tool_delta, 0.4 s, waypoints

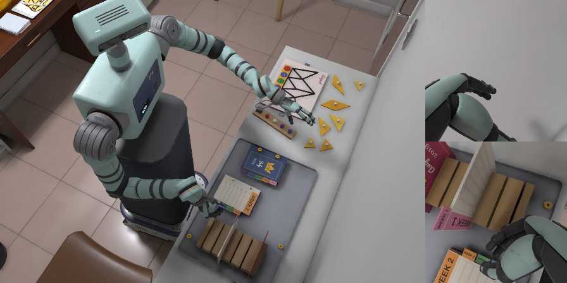R 7 1326 476, 75 56 34, -32 76 -56, 15, tips 12 26 104, 20 53 105, 5 53 105. L 321 1211 776, 53 75 -39, -61 66 44, 81, tips 13 10 103, 18 -89 104, 3 -90 105. Base. Camera 1438, -1 87 50, 100 2 0

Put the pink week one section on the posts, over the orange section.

R556487454507485450499t500500500i499501501m500500500 L500500500 B500500500
